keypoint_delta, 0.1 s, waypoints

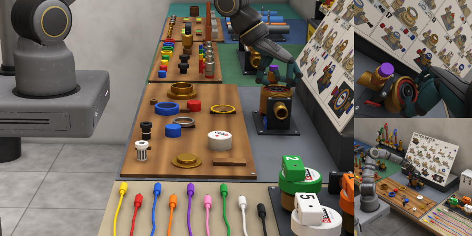R 222 359 1248, 0 100 0, 93 0 -38, 22, tips 13 15 90, 14 64 92, 5 36 62. Base. Camera 1264, 0 32 95, 100 0 0

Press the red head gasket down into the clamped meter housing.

R500499500495499502503499498t500500500i500500500m500500499 B500500500
